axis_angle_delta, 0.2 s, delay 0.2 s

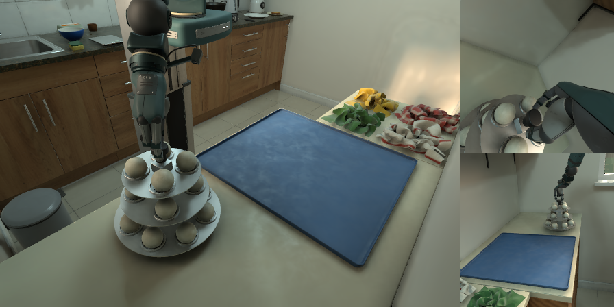R 377 -483 206, 0 0 -100, 53 -85 0, 21, tips 9 22 125, 20 72 125, 6 44 66. Base. Camera 701 -770 494, -40 70 -59, 85 52 3

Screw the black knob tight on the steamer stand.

position: 0.0 0.0 0.0; rotation: 0.45 -0.59 0.67 0.1; gripper: 0.1; thumb: -0.8 1.6 0.0; index: 1.0 -1.6 -0.1; middle: 0.0 0.0 0.3
base: 0.0 0.0 0.0
